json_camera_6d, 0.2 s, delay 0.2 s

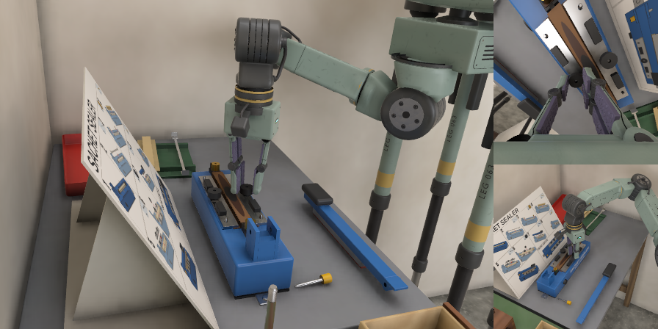R 1 31 800, -6 91 40, -96 -17 23, 23. Base. Camera 1201, 7 -91 -40
{"arm": {"position": [0.001, 0.031, 0.800], "rotation": [-0.281, 0.371, -0.885, -0.958, -0.170, 0.233], "gripper": 0.023}, "base": [0.000, 0.000, 0.000]}

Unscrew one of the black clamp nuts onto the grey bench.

{"arm": {"position": [0.001, 0.030, 0.801], "rotation": [0.619, 0.351, -0.702, -0.783, 0.205, -0.587], "gripper": 0.017}, "base": [0.000, 0.000, 0.000]}
